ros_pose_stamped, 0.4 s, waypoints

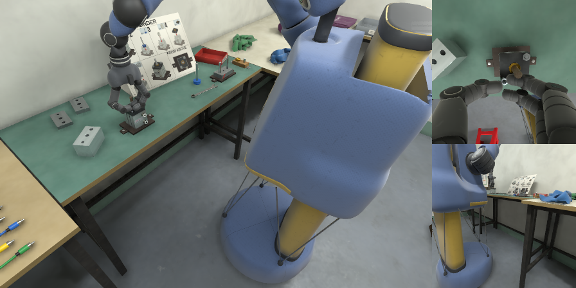R 589 272 901, 0 1 -100, -26 -97 -1, 2, tips 0 -14 159, 15 14 162, -15 7 159. Base. Camera -19 752 1420, 33 -64 -69, -87 -49 4
pose: {position: {x: 0.5886, y: 0.2724, z: 0.9005}, orientation: {x: -0.991, y: 0.132, z: -0.002, w: 0.004}}
gripper: {position: 0.0020}
thumb: {thumb_x: 0.0000, thumb_y: -0.0141, thumb_z: 0.1589}
index: {index_x: 0.0152, index_y: 0.0135, index_z: 0.1616}
middle: {middle_x: -0.0152, middle_y: 0.0073, middle_z: 0.1587}
base: {forward: 0.0000, left: 0.0000, turn_left: 0.000}

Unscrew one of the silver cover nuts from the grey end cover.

pose: {position: {x: 0.5881, y: 0.2728, z: 0.9087}, orientation: {x: -0.991, y: 0.133, z: -0.001, w: 0.004}}
gripper: {position: 0.0004}
thumb: {thumb_x: 0.0000, thumb_y: -0.0095, thumb_z: 0.1561}
index: {index_x: 0.0152, index_y: 0.0063, index_z: 0.1580}
middle: {middle_x: -0.0152, middle_y: 0.0072, middle_z: 0.1586}
